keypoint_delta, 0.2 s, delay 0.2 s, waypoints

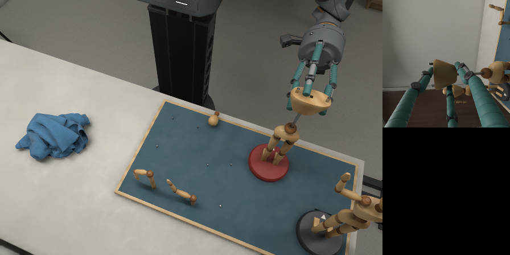R 264 527 364, -38 5 -92, -60 74 29, 64. Base. Camera 891, 1 87 49, 100 -1 0

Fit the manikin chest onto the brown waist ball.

R500505500494509502505494498 B500501500
